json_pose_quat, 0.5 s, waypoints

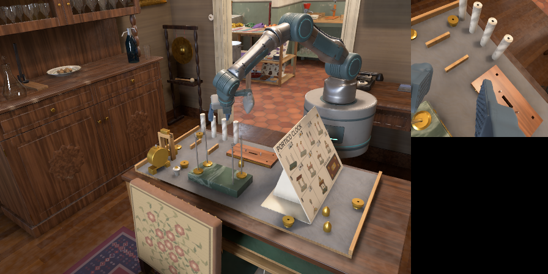R 554 -342 251, -50 -35 -79, -60 80 2, 56. Base. Camera 1613 336 796, -71 -54 -45, -57 82 -6
{"arm": {"position": [0.554, -0.342, 0.251], "rotation": [0.307, 0.301, -0.898, 0.090], "gripper": 0.056}, "base": [0.000, 0.000, 0.000]}

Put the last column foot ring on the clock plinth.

{"arm": {"position": [0.485, -0.316, 0.177], "rotation": [0.354, 0.085, -0.931, -0.014]}}
